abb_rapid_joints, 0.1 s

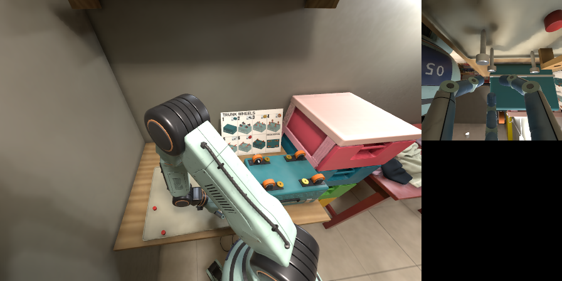R joints -16 39 133 -43 56 121, 193 -76 88, -43 -69 -59, 58 -71 40, 32, tips 0 -24 146, 21 12 147, -21 12 146. Torso joints 282. Base. Camera 37 160 757, 58 -44 -69, -60 -80 0
MoveAbsJ [-16.1,38.7,133.1,-42.7,56.2,121.0], vmax, fine, tool0;
g_MoveTo 32.0;
Set_thumb [0.0,-24.4,146.3];
Set_index [20.5,11.5,146.8];
Set_middle [-21.0,11.7,146.3];
Set_torso [281.6];
Set_base [0.0,0.0,0.0];

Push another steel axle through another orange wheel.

MoveAbsJ [-15.5,40.9,132.9,-44.1,54.8,122.5], vmax, fine, tool0;
g_MoveTo 31.8;
Set_thumb [0.0,-24.3,146.3];
Set_index [20.4,11.4,146.8];
Set_middle [-21.0,11.6,146.4];
Set_base [-0.1,0.0,0.0];
